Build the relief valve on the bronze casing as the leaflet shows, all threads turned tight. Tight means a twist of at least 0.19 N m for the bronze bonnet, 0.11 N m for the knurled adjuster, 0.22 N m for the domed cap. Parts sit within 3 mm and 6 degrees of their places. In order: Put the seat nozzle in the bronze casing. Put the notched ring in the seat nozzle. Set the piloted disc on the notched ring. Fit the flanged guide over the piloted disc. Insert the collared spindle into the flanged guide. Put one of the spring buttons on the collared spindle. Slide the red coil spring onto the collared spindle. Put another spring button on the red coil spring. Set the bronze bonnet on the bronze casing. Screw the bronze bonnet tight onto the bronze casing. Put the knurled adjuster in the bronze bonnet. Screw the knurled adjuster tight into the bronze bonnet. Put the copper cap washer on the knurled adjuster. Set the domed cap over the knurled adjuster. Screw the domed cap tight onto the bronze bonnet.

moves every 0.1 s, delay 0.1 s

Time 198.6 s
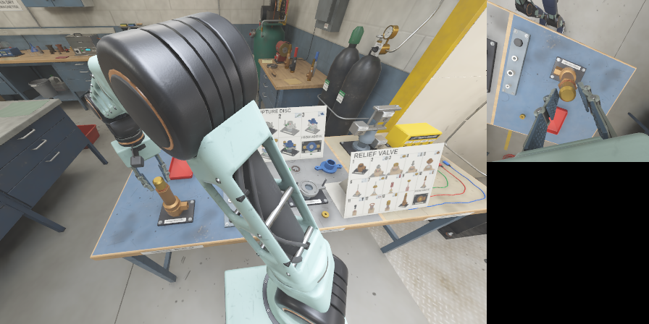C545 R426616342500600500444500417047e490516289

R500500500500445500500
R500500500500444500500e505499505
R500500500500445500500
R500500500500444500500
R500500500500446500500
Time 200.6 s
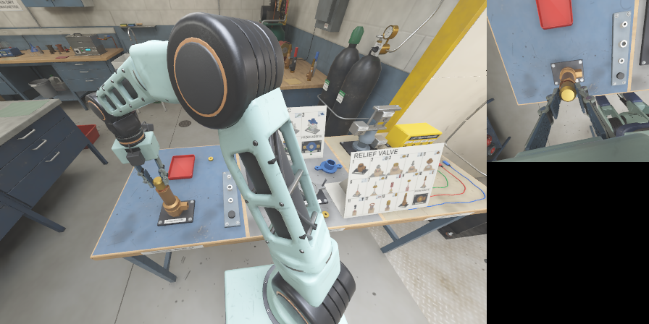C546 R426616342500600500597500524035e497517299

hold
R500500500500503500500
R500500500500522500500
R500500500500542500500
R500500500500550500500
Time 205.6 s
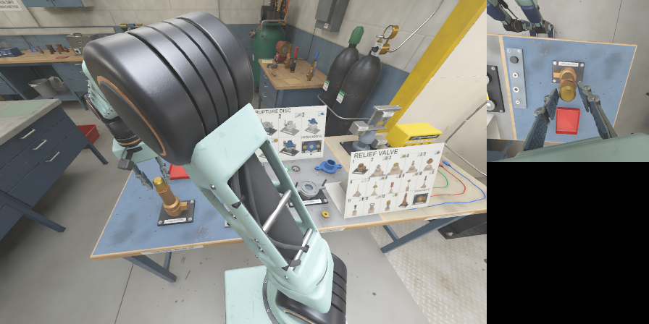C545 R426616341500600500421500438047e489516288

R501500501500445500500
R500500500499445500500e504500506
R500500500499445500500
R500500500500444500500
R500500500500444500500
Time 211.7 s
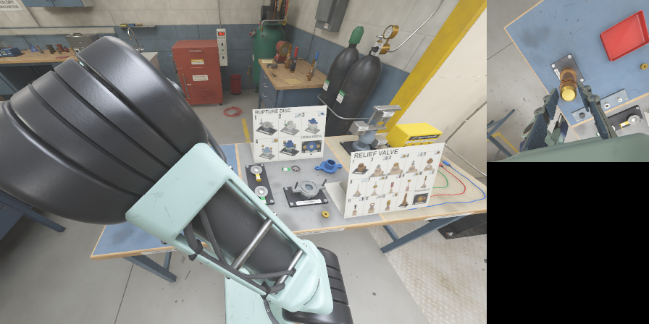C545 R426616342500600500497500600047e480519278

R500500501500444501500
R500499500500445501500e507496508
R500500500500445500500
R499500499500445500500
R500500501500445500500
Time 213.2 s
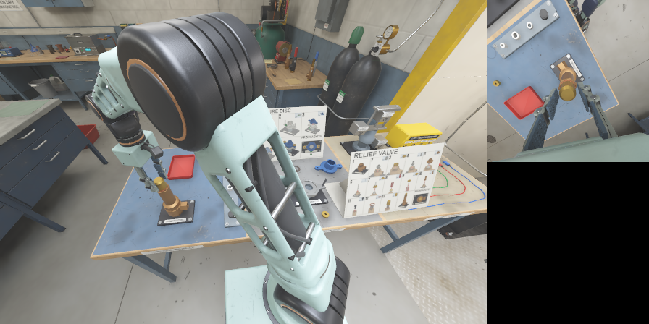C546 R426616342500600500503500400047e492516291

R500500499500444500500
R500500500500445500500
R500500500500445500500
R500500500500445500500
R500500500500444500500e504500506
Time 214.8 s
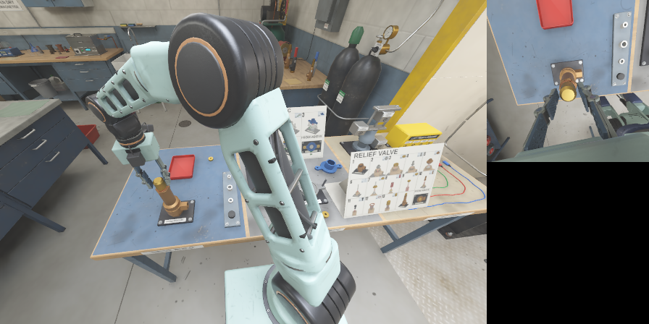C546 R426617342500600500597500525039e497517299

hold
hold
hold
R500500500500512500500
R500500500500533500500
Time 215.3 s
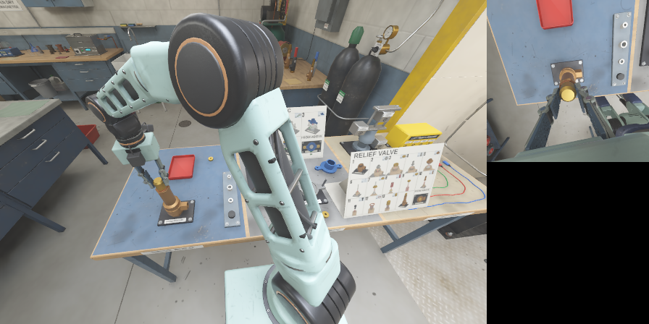C546 R426617342500600500597500523035e497517299

R500500500500548500500
R500500500500552500500
R500500500500552500500
R500500500500552500500
R499500500500553500500e493500489
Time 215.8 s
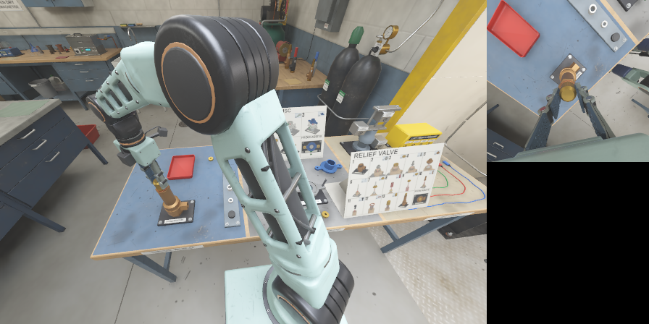C546 R426617342500600500579500438035e494516295

R499500500500553500500
R499500500500553500500
R499500500500552500500
R499499500500553500500
R499499500500553500500
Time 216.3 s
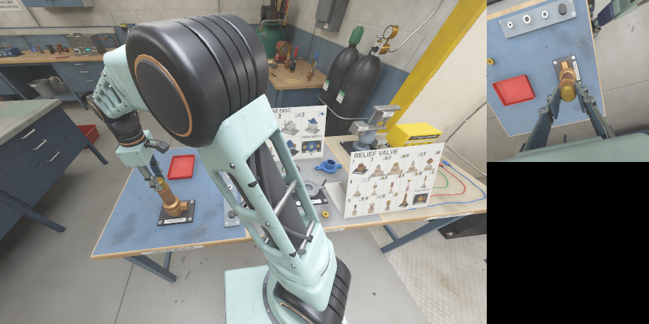C546 R426616342500600500491500400035e491516291

R499499500500552500500
R499499500500553500500
R499499500500553500500
R499499500500553500500e492501490
R499499500500554500500
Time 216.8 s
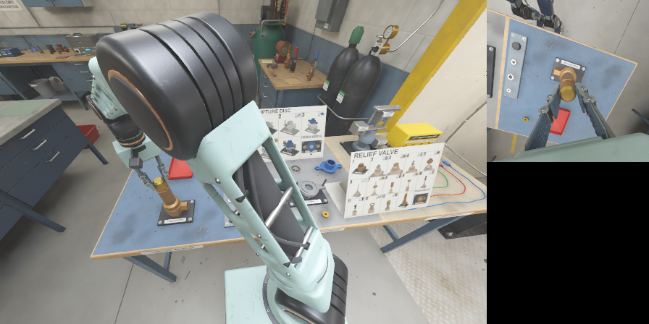C546 R426617342500600500412500453035e487517286

R499499500500553500500
R499499500500552500500
R500499500500553500500
R500499499500553500500
R499500500500554500500
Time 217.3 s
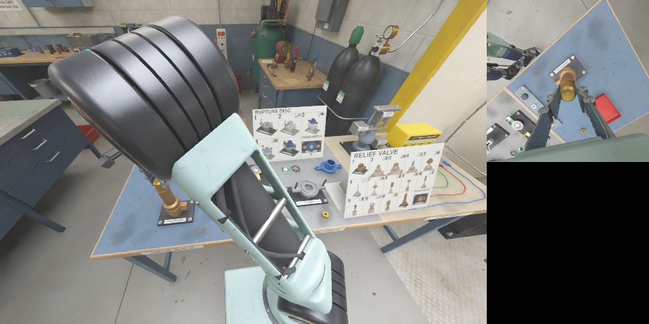C546 R426616342500600500412500547036e484518282

R500500501500555500500e491504489
R500500500500553500500
R500500500501553500500
R500500500501553500500
R500500500500542500500
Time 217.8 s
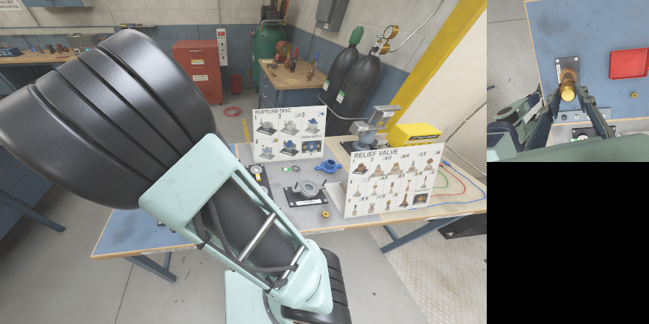C546 R426616342500600500492500600035e479520277

R500501499501521500500
hold
hold
R501501499500501500512
hold
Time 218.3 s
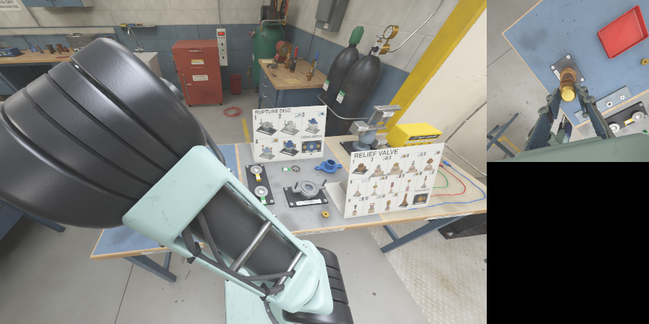C546 R426616342500600500520500598035e479520276

R500500500
hold
R500500501
hold
hold
R500488500500496500500
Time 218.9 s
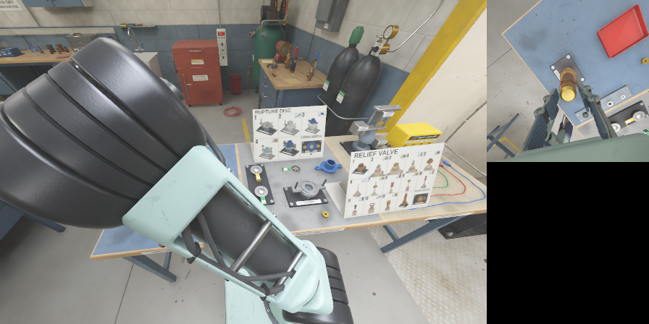C545 R426616342500600500520500598048e479520276

R501476499500492500533
R504469497500489500500
R508468494500487500500
R515475489499487500500
R521483484499488499500
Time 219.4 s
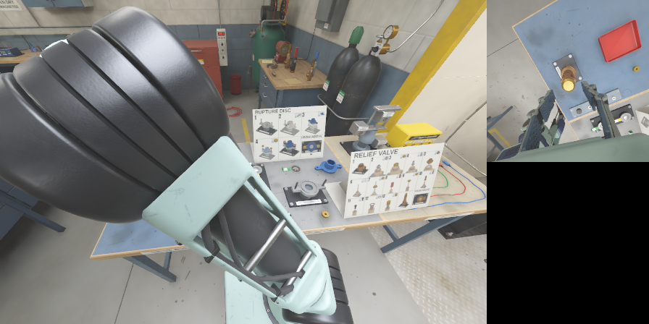C546 R428603340499600501503499600079e487514275

R520488485500491499500
R514492489500494500500
R507497495
hold
hold
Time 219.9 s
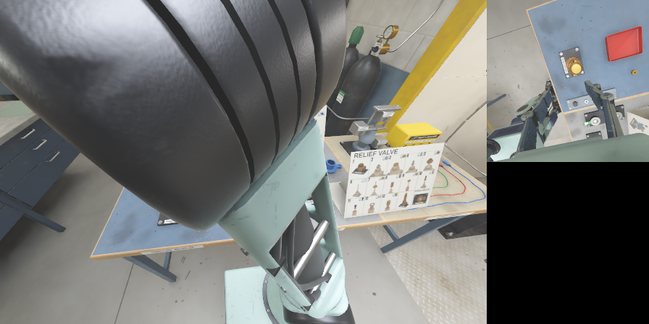C545 R436598334499600500490500599080e496510272

R500500500
hold
hold
hold
hold
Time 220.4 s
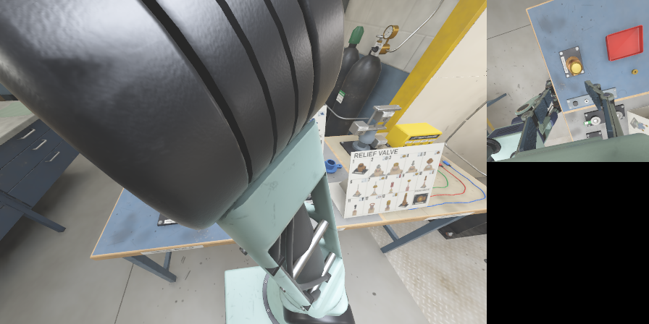C546 R436598334500600500490500600080e496510272

hold
hold
hold
hold
hold
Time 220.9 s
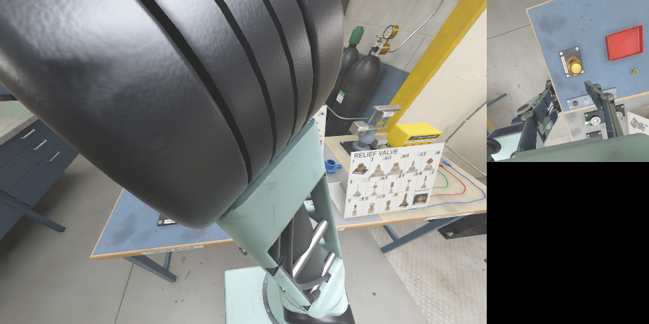C546 R436598334500600500490500600080e496510272

done
